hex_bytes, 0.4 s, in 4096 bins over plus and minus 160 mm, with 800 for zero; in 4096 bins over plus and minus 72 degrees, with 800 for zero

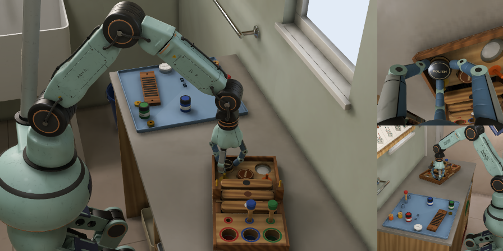R 115 1151 1292, 0 100 -1, 66 -1 -75, 45, tips 0 -31 146, 26 15 146, -27 15 146. Base. Camera 1189, 0 61 79, 100 0 0

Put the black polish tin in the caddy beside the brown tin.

80580382C800800800CA8800800800800800800800800800800800800
